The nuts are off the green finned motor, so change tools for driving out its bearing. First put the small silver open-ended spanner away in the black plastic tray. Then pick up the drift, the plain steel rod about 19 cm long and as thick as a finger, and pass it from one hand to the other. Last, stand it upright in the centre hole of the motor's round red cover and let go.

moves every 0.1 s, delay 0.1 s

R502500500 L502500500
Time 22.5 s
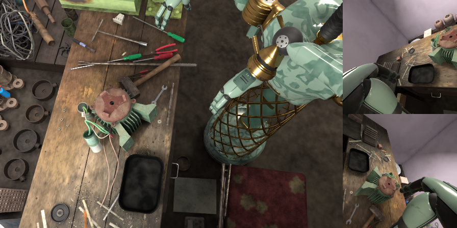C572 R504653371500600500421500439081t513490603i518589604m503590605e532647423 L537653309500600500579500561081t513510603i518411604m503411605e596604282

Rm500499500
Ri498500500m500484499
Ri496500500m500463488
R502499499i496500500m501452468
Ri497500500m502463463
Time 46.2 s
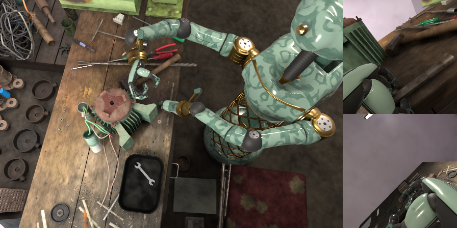C572 R487674322574500432433510427017t514519591i515560592m506537562e512698396 L499756341496596527599508487012t515478590i515445592m506463562e566703292

Lt500498500i501505500m499500501
Lt500497500i501505500
Lt500497501i501505500
Lt499496501i500505500
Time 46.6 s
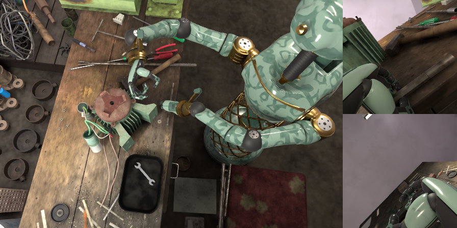C572 R487674322574500433433510427017t514519591i515560592m506537562e512698396 L499756341496596527599508487007t515476590i515450592m505463561e566703292

Lt499500500i500502499
Lt500497499i501504497m500500499
Lt500494497i501507495m500500497
hold
Lt500493498i501508497m500500497
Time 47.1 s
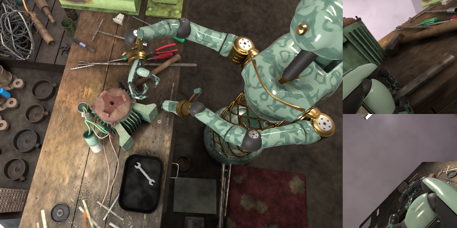C572 R487674322574500432433510427017t514519591i515560592m506537562e512698396 L499756341496596527599508487004t515474589i515452591m505463560e566703292

hold
Li501508496m500500497
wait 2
L502501500m500500498
L502499500
L503496500
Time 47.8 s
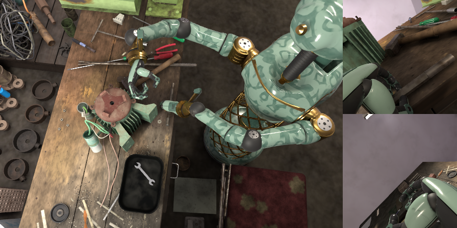C572 R487674322574500433433510427017t514519591i515560592m506537562e512698396 L499756341496596527599508487003t515474590i515453592m505463555e566703292

L503493500500500500500t500494498i501506497m500499498
L503490500t500495498
R504499500500500500500 L503489500t500494497
L503489500t501493497i502507496
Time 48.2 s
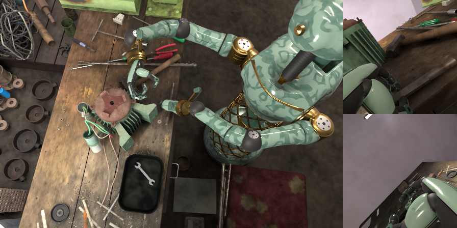C572 R487675322574500433433510427017t514519591i515560592m506537562e512698396 L499754341497596527599507487004t514474590i515452592m505462553e566701292

L503492499
hold
L503499500t502491496i501509495
hold
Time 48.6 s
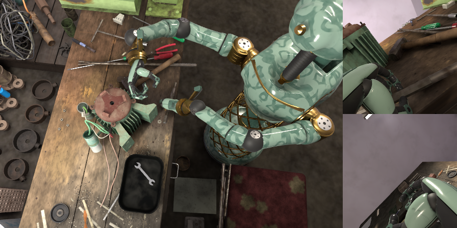C572 R487674322574500433433510427017t514519591i515560592m506537562e512698396 L499751341496596527599507487004t514474590i517452592m505462553e567700292

hold
hold
hold
L504499499
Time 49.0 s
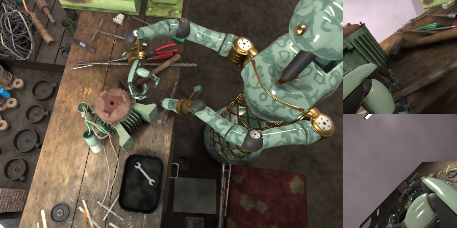C572 R487674322574500433433510427017t514519591i515560592m506537562e512698396 L499751341496596527599507487004t515474590i517453592m505462553e567700292

L505499498
L505499498
hold
hold
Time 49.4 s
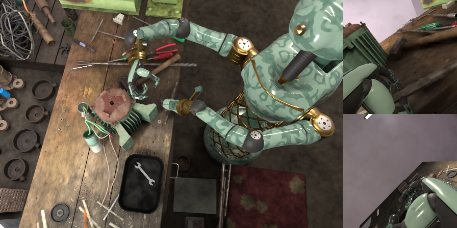C572 R487674322574500433433510427017t514519591i515560592m506537562e512698396 L499751341496596527599507487004t515474590i517453592m505462553e567699291

L504497500
L504494499
L505490498
L506487498499501501500
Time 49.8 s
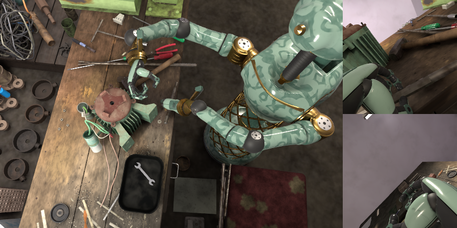C572 R487674322574500433433510427017t514519591i515560592m506537562e512698396 L500750341496596527599507487004t515474590i517453592m505462553e567699290

L507483498498502503500
L507481497498504504500
L507479495497506506500
L507478495495507508500
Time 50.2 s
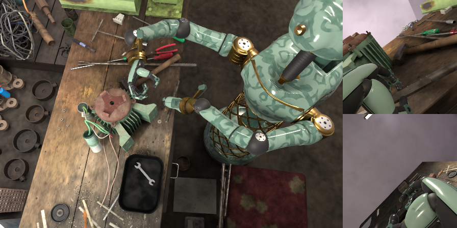C572 R487674322574500433433510427017t514519591i515560592m506537562e512698396 L501743340494597524598511484004t515474590i517453592m505462553e569694288

L507478494494508510500
L506480493493510512500
L505481493493511513500
L505481493493511512500
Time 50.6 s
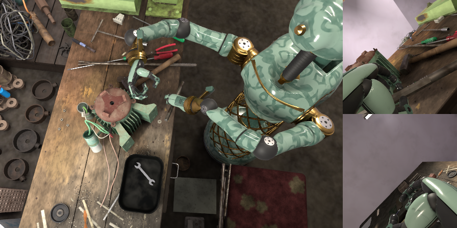C572 R487674322574500433433510427017t514519591i515560592m506537562e512698396 L503734337481597517592523470004t515474590i517453592m505462553e572688283

L506481493492511512500
L506482493492511513500
L506482493493511513500t503491496i500508496
L506482492493511513500
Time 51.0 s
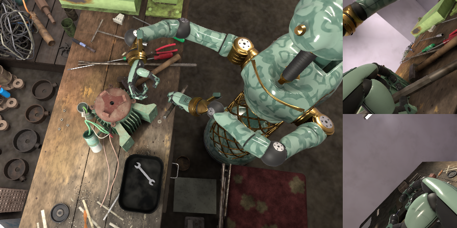C572 R487674322574500433433510427017t514519591i515560592m506537562e512698396 L503725333465593511580536451004t515474590i517453592m505462553e576684278

L505482492492511513500
L505482493492511512500e507497492
L506483493493511512500e508494494
L506483493493511513500e511485499
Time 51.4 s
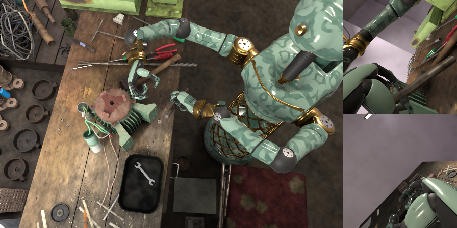C572 R487674322574500433433510427017t514519591i515560592m506537562e512698396 L504717330449586507562543434004t517474590i517453593m505462553e580681273

L505482493492511513500e512479504
L506482493492511513500e511479506
L506483493493510513500e510484505
L506484493493511512500e508489503
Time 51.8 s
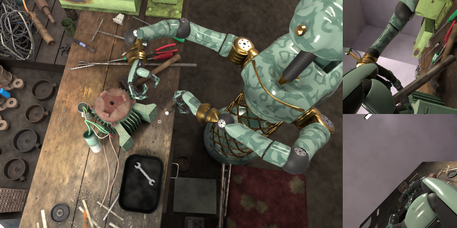C572 R487674322574500433433510427017t514519591i515560592m506537562e512698396 L505709326434574508541545420004t517474590i517453593m505462553e586674272

L505484492493511512500e507491502
L505484491492511512500e506493502
R504500499500499500500 L504482492492511513500e504495501
R506500498500497500500 L504482492492510513500e503497500
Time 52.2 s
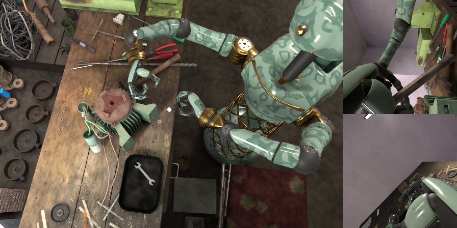C572 R487674322574500433433510427017t514519591i515560592m506537562e512698396 L506701323422562513518541410004t517474590i517453593m505462553e591670272

R509500497500494500500 L505482492493510513500e502499500
R512500495500492500500 L504483491493511513500e501500500
R516500493500489500500 L504483491492511513500
R519500492500487500500 L504483492492511512500
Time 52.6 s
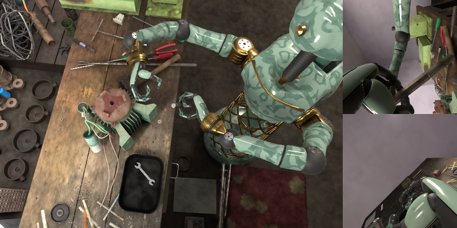C572 R490674321579500439439510421017t514519591i515560592m506537562e511698394 L507693319414547520495531405004t517474590i517453593m505462553e593668271

R519500491500486501500 L504484492493510511500
R519501492500486501500 L503486493494508510500
R517500493500488500500 L503488495496507509500
R514500495500490500500 L503491497497506507500
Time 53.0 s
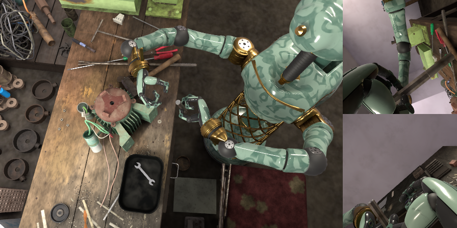C572 R497675318590500456457510410017t514519591i515560592m506537562e510697387 L507686316411535529476518405004t517474590i517453593m505462553e593668271

R511500496500493500500 L502494498498503504500
R508500498500496500500 L502496499499502502500
L503497500499501501500
L503499500
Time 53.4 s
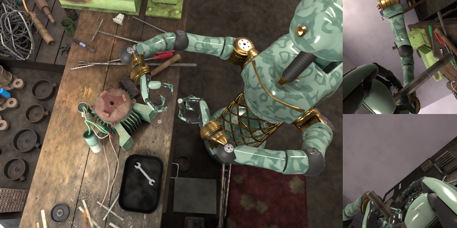C572 R501675316594500467467510406017t514519591i515560592m506537562e509696382 L507683315411529534469513406004t517474590i517453593m505462553e592669271

R503500500
L502500499
hold
R506501498502500498500e499504496
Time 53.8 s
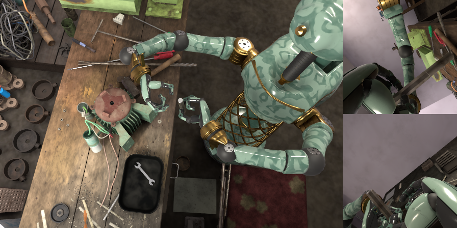C572 R501675316594500467467510406017t514519591i515560592m506537562e509696382 L507682315410529534469512406004t517474590i517453593m505462553e592669271

R509502496504500496500e499505498 Lt499491497
R513502494507500494500e500503501
R516503493509500493500
R517502493506500495500
